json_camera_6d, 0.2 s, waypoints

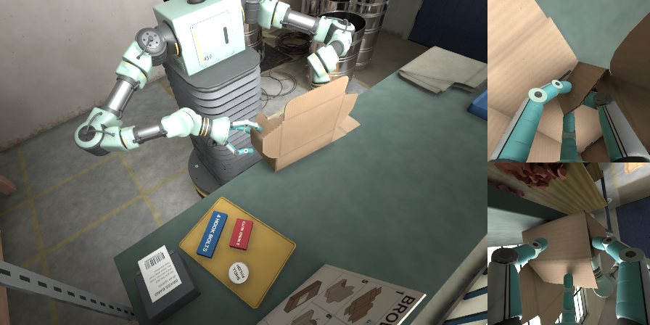R 28 -88 887, 93 17 34, 17 -99 3, 81, tips 0 -45 147, 43 25 147, -44 24 147. L 273 -118 932, 12 82 55, 37 48 -80, 0, tips 0 7 146, 12 4 146, -4 -2 145. Base. Camera 1503, -10 -61 -78
{"right": {"position": [0.028, -0.088, 0.887], "rotation": [-0.336, -0.027, 0.941, 0.165, -0.986, 0.031], "gripper": 0.081, "thumb": [0.000, -0.045, 0.147], "index": [0.043, 0.025, 0.147], "middle": [-0.044, 0.024, 0.147]}, "left": {"position": [0.273, -0.118, 0.932], "rotation": [0.923, -0.297, 0.244, 0.365, 0.481, -0.797], "gripper": 0.000, "thumb": [0.000, 0.007, 0.146], "index": [0.012, 0.004, 0.146], "middle": [-0.004, -0.002, 0.145]}, "base": [0.000, 0.000, 0.000]}

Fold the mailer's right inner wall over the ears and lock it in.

{"right": {"position": [0.036, -0.088, 0.887], "rotation": [-0.463, 0.084, 0.883, 0.140, -0.976, 0.166], "gripper": 0.063, "thumb": [0.000, -0.039, 0.146], "index": [0.034, 0.020, 0.146], "middle": [-0.031, 0.018, 0.145]}, "left": {"position": [0.273, -0.116, 0.933], "rotation": [0.925, -0.289, 0.248, 0.364, 0.482, -0.797], "gripper": 0.037, "thumb": [0.000, -0.019, 0.127], "index": [-0.027, 0.016, 0.115], "middle": [0.027, 0.015, 0.116]}, "base": [0.000, 0.000, 0.000]}
